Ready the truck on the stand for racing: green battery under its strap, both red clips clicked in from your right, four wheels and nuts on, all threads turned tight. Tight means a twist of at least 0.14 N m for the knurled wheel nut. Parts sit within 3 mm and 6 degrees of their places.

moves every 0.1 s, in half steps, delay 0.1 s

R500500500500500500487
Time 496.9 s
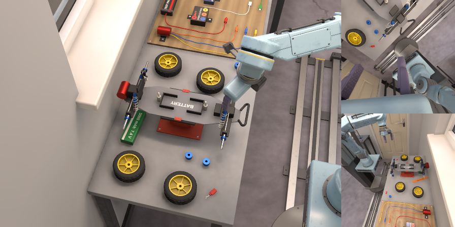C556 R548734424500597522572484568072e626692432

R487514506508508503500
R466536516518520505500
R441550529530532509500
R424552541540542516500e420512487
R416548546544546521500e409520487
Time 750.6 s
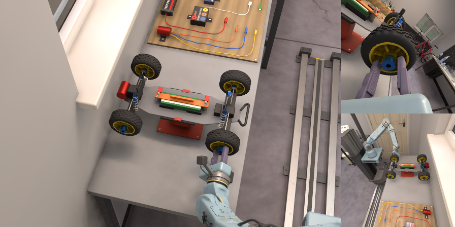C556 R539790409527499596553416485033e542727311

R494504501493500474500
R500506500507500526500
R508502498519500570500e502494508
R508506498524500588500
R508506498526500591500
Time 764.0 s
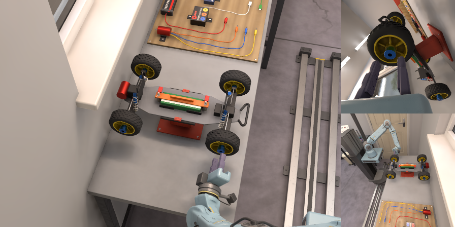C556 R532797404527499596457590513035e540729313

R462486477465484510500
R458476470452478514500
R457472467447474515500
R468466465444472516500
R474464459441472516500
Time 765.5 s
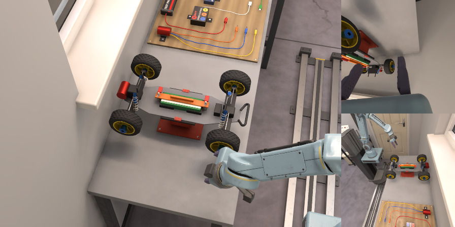C556 R522773374465589528463514408072e604679341

R510478473482490502500
R506490487492496502500
hold
hold
hold
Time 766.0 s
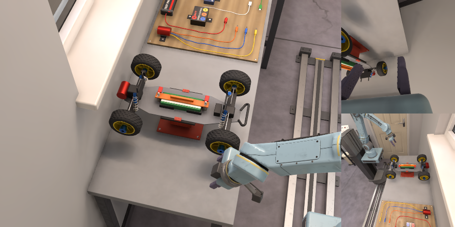C556 R525769369460591513468500405072e611678341

hold
hold
hold
hold
hold
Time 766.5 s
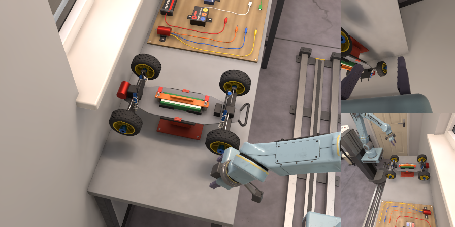C556 R525769369460591513468500405072e610678341

hold
hold
hold
hold
hold
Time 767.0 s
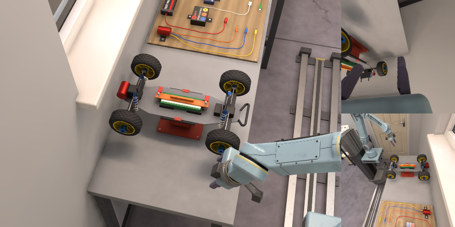C556 R525769369460591513468500405072e610678341

done
